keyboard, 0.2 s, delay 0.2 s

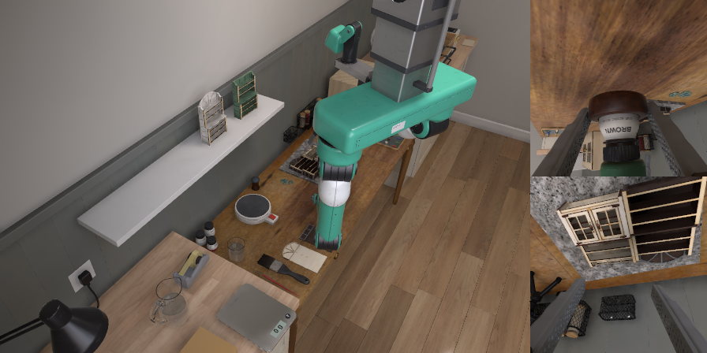R 253 1231 1743, -23 87 43, -83 5 -55, 80. L 248 1301 1392, 8 65 76, -99 0 10, 67. Base. Camera 1395, 0 65 76, 100 0 0

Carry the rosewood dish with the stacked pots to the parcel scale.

L> a38 r13 s31 q7 x8
